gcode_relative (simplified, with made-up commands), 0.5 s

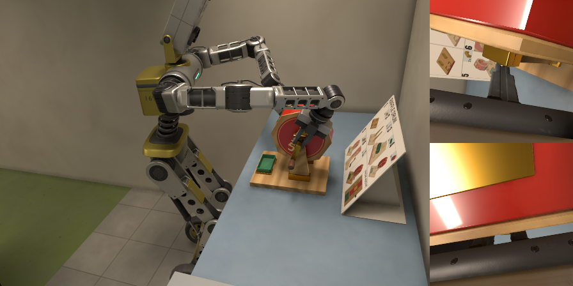R 504 -245 196, -45 19 -87, 86 -18 -48, 21. L 540 -77 191, 63 -34 -69, -69 14 -71, 0. Base. Camera 425 -1307 808, -18 85 -49, 98 14 -11

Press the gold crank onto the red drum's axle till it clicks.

T1 G91 G1 X1.8 Y3.7 Z-0.1 A0.1 B0.0 C0.2 S0.0
T2 G91 G1 X0.0 Y0.0 Z0.0 A0.0 B0.0 C0.0 S0.2
